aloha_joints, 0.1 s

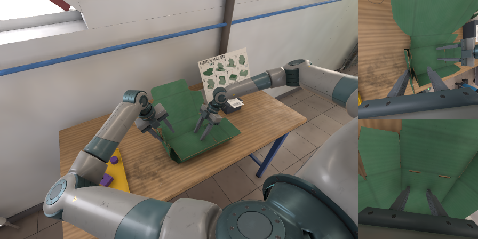R joints 74 31 -102 91 -90 48 -34, 605 -52 19, 0 43 -90, -100 0 0, 56. L joints 60 41 -60 104 83 -86 54, 589 155 156, -1 -37 -93, -3 -93 37, 60. Torso joints 772. Base. Camera 91 336 762, 64 -33 -70, -48 -88 -3
[1.040, 0.716, -1.041, 1.814, 1.443, -1.503, 0.940, 0.47, 1.289, 0.541, -1.782, 1.586, -1.578, 0.831, -0.585, 0.43, 0.772, 0.000, 0.000, 0.000]

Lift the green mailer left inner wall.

[1.062, 0.691, -1.059, 1.807, 1.427, -1.536, 0.967, 0.47, 1.270, 0.531, -1.797, 1.570, -1.598, 0.821, -0.586, 0.44, 0.771, 0.000, 0.000, 0.000]
